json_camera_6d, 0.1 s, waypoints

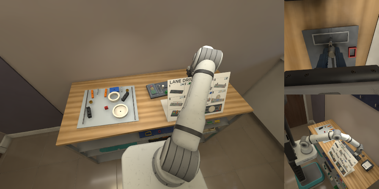R 403 -117 1005, 0 62 78, 26 75 -60, 17. Base. Head -9 52. Camera 763, 0 -62 -78
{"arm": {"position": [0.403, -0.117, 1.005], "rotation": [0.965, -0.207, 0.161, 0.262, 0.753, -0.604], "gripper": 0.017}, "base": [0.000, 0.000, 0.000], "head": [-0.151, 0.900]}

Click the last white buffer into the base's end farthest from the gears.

{"arm": {"position": [0.403, -0.110, 1.012], "rotation": [0.967, -0.194, 0.162, 0.253, 0.757, -0.603], "gripper": 0.008}, "base": [0.001, 0.000, -0.001], "head": [-0.154, 0.899]}
